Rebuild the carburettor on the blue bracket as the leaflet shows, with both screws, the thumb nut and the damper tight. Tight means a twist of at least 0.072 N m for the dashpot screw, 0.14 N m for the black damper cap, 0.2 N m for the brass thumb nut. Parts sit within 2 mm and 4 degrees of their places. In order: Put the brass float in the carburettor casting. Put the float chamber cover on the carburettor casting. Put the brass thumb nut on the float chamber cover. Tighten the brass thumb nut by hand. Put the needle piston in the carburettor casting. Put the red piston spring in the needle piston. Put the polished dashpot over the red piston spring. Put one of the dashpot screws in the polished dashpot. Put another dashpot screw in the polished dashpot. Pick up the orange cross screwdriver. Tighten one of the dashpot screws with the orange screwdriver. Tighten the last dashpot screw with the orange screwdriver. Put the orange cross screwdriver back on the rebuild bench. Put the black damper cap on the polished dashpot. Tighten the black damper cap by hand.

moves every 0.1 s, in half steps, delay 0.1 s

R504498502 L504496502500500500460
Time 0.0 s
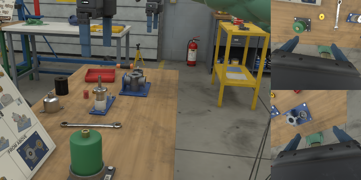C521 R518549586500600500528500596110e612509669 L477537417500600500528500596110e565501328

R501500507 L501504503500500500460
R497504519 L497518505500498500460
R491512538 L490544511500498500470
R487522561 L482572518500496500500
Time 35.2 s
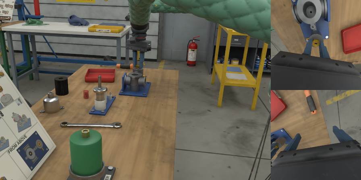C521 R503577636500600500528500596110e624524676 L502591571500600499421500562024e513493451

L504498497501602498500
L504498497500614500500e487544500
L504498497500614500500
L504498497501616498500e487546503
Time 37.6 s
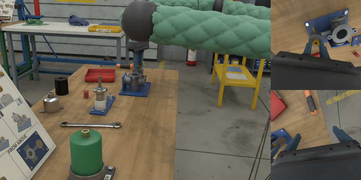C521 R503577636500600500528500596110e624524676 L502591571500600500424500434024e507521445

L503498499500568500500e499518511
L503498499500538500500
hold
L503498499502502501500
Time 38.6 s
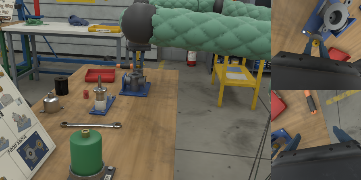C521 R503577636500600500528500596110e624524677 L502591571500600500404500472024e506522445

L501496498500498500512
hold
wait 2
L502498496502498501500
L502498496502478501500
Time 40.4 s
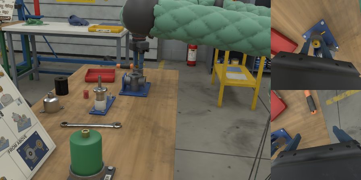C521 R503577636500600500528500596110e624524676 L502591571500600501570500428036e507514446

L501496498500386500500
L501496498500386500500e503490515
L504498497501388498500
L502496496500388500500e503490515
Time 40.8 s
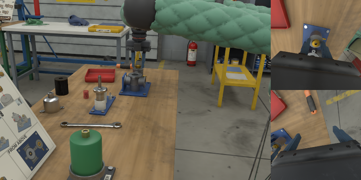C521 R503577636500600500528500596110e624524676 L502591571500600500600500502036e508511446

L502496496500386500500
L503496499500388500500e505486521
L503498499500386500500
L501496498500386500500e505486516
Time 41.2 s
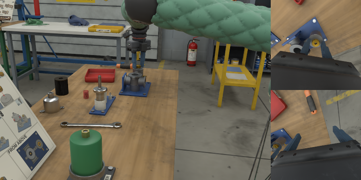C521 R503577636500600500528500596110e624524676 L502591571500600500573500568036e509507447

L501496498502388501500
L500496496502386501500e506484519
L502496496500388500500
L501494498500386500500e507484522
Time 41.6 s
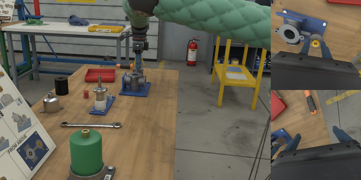C521 R503577636500600500528500596110e624524676 L502591571500600500490500599036e511500449

L501498498500388500500e507484522
L501496498502388501500
L502498496502398501500e507486522
L502496496500418500500
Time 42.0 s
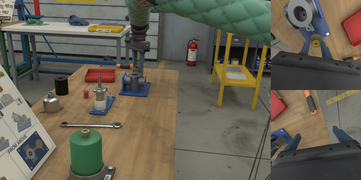C521 R503577636500600500528500596110e624524676 L502591571500600500420500561036e513494451

L501496498500448500500
L501498498500478500500
hold
hold
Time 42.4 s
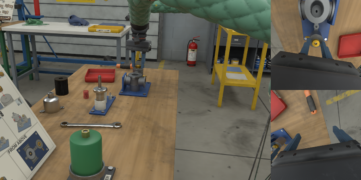C521 R503577636500600500528500596110e624524676 L502591571500600500406500533036e514492452

L502496496502500501464
hold
L502496496500500500500
hold
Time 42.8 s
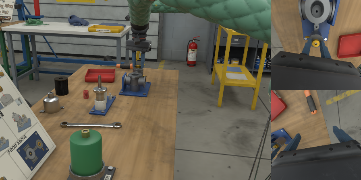C521 R503577636500600500528500596110e624524676 L502591571500600500405500533025e514492452

hold
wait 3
L503496499500526500500e495520513
L501496498500556500500
L501496498500584500500e488538501
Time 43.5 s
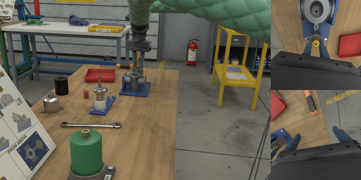C521 R503577636500600500528500596110e624524676 L502591571500600500410500544024e513493451

L501496498500602500500
L501496498500610500500e487546504
L503496499500614500500
L503496499500612500500e488544505
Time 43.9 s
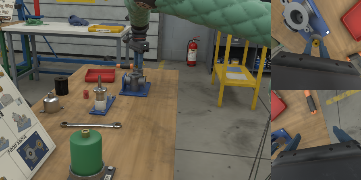C521 R503577636500600500528500596110e624524676 L502591571500600500455500589024e512498449

L503496499500614500500e490540506
L501496498500614500500
L501496498500614500500e492538507
L501496498500616500500
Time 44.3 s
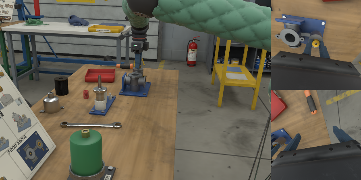C521 R503577636500600500528500596110e624524677 L502591571500600500544500590024e509505447

L503496499500612500500e494534512
L503496499500612500500
L503496499500612500500e494532511
L501496498500614500500
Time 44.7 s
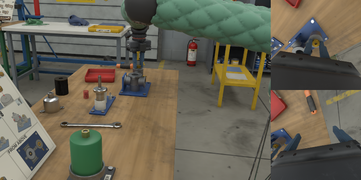C521 R503577636500600500528500596110e624524676 L502591571500600500596500529024e508510446

L501496498500614500500e495530509
L501496498500614500500
L501496498500614500500e496528512
L501496498500612500500
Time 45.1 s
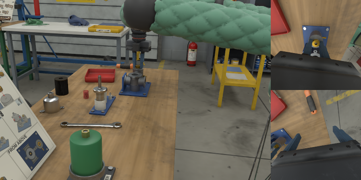C521 R503577636500600500528500596110e624524677 L502591571500600500591500458024e508514446

L501496498500614500500e497526510
L501496498500614500500
L501496498500612500500e497526510
L501496498500616500500e498520508
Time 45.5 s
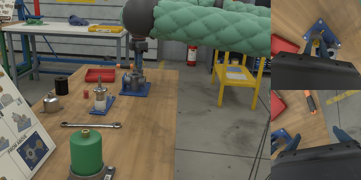C521 R503577636500600500528500596110e624524676 L502591571500600500522500402024e507518445

L501496498500614500500
L501496498500614500500e498524512
L501496498500614500500
L501496498502614501500e498522508
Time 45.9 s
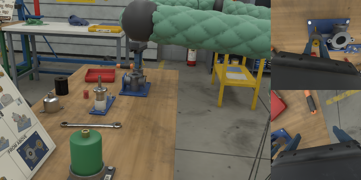C521 R503577636500600500528500596110e624524676 L502591571500600500443500418024e507521445

L501496498502596501500
L503496499500578500500
L503496499500546500500e500512513
L503496499500520500500
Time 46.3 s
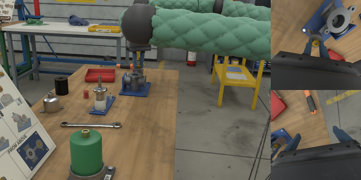C521 R503577636500600500528500596110e624524676 L502591571500600500405500469024e506522445

hold
hold
L501496498500500500512
hold
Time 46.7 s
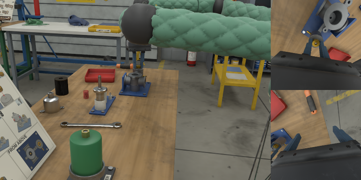C521 R503577636500600500528500596110e624524677 L502591571500600500404500473024e506522445

hold
hold
L502498496502496501500
L502498496502478501500
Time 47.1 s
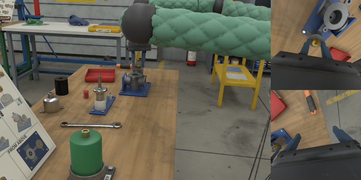C521 R503577636500600500528500596110e624524677 L502591571500600500404500472036e506522445

L502496496500452500500
L503496499500422500500e501504516
L503498499500400500500e502496514
L502496496500390500500
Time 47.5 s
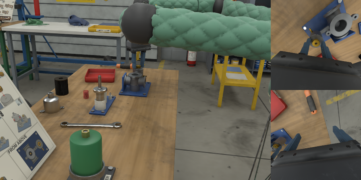C521 R503577636500600500528500596110e624524677 L502591571500600500429500429036e507521445

L502496496500386500500e502496510
L501498498502388501500
L501496498502388501500e502496514
L502496496500386500500
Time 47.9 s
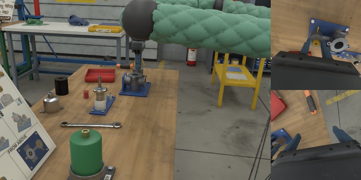C521 R503577636500600500528500596110e624524676 L502591571500600500494500400036e507519445

L501496498500386500500e503492513
L501498498500388500500
L501496498500388500500e503492513
L502498496500386500500
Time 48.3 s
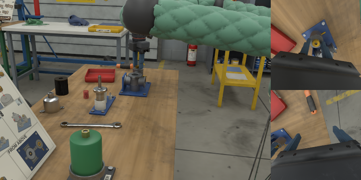C521 R503577636500600500528500596110e624524676 L502592571500600500577500436036e507515446

L501496498500388500500e503492513
L504496497500386500500
L503494499500384500500e503490515
L501498498502386501500
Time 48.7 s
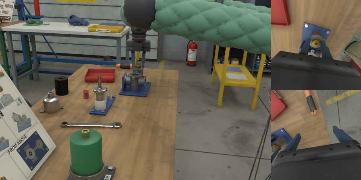C521 R503577636500600500528500596110e624524676 L502591571500600500600500503036e508512446

L501496498502390501500e503490515
L502498496500388500500
L504496497500388500500e504488518
L502498496500386500500e505486516
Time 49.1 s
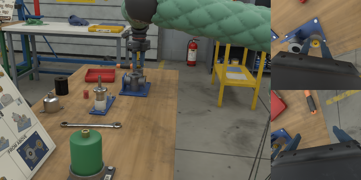C521 R503577636500600500528500596110e624524676 L502592571500600500559500581036e509506447

L501494498502386501500
L501496498501388498500e505488516
L502498496501388498500
L501496498500386500500e507482522
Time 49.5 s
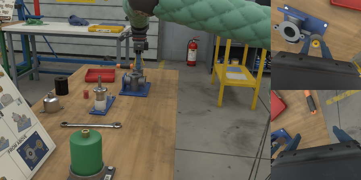C521 R503577636500600500528500596110e624524676 L502591571500600500479500598036e511501449

L502498496500388500500
L501494498502388501500e509482522
L501496498500400500500
L503496499500416500500
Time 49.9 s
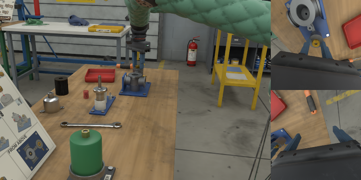C521 R504577636500600500528500596110e624524676 L502591571500600500416500554036e513494451

L502496496500448500500e503496520
hold
L501496498500494500500
L501498498
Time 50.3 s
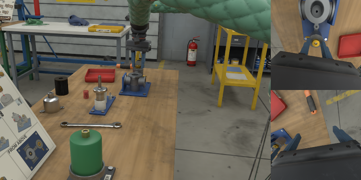C521 R503577636500600500528500596110e624524676 L502591571500600500406500533036e514492452

hold
L502496496502502501464
hold
hold
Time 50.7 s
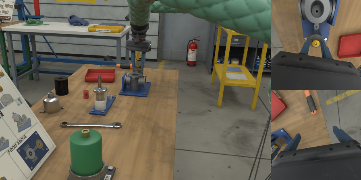C521 R503577636500600500528500596110e624524676 L502591571500600501406500533036e514492451

hold
hold
hold
L501498498500526500500
L501498498500556500500
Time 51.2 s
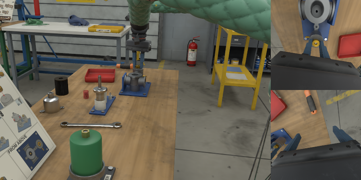C521 R503577636500600500528500596110e624524676 L502591571500600501406500533025e514492451

L501498498500584500500e488538505
L501498498500602500500
L501498498500612500500e487546504
L501498498500612500500
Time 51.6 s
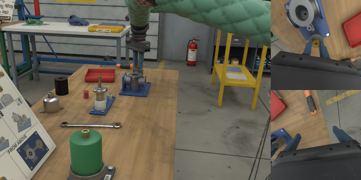C521 R503577636500600500528500596110e624524676 L502591571500600500445500584025e511499449

L501498498500614500500e490540506
L501498498500612500500
L501498498500612500500e491540504
L501498498500612500500
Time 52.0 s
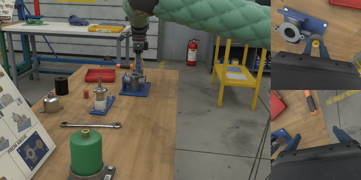C521 R503577636500600500528500596110e624524676 L502591571500600500523500597025e510505448

L501498498500614500500e492540507
L501498498500614500500e494534508
L501498498500614500500
L501498498500614500500e494534511
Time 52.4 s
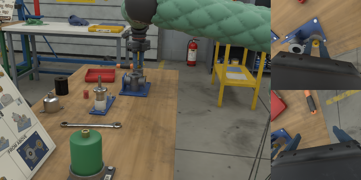C521 R503577636500600500528500596110e624524676 L502591571500600500582500557025e509508447

L501498498500612500500
L501498498500614500500e495530509
L501498498500614500500
L501498498500614500500e497524510
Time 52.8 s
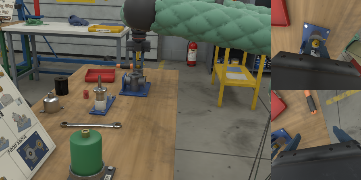C521 R503577636500600500528500596110e624524676 L502591571500600500595500469025e507514446

L501498498500614500500
L501498498500612500500e497526510
L501498498500614500500
L501498498500614500500e497526510
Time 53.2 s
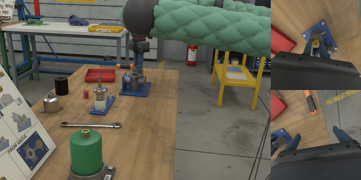C521 R503577636500600500528500596110e624524676 L502591571500600500542500409025e507517445

L501498498500614500500
L501498498500612500500e498522512
L501498498500614500500
L501498498500612500500e499518511
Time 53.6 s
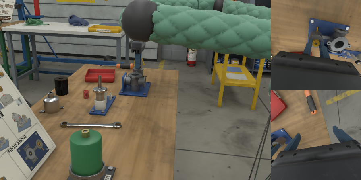C521 R503577636500600500528500596110e624524676 L502591571500600500461500408025e507520445

L501498498500612500500
L501498498500596500500
L501498498500578500500e499518511
L501498498500548500500
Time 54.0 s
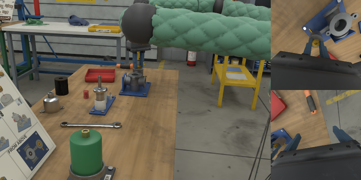C521 R503577636500600500528500596110e624524676 L502591571500600500409500459025e506522445

hold
L501498498500504500500
hold
hold
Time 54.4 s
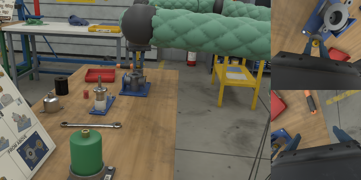C521 R503577636500600500528500596110e624524676 L502591571500600500404500472025e506522445

L501498498500498500512
hold
hold
hold
hold
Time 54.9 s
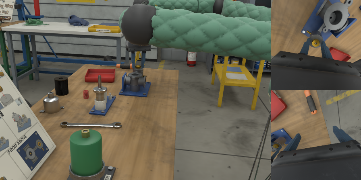C521 R503577636500600500528500596110e624524676 L502592571500600500404500472037e506522445

L504496497500478500500
L502496496500452500500
L502498496502424501500e501500512
L501498498502402501500
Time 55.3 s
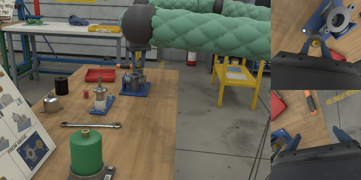C521 R503577636500600500528500596110e624524677 L502592571500600500410500456037e506522445

L503496499500388500500e502496514
L503496499500386500500
L501496498500386500500e502496514
L502498496500386500500
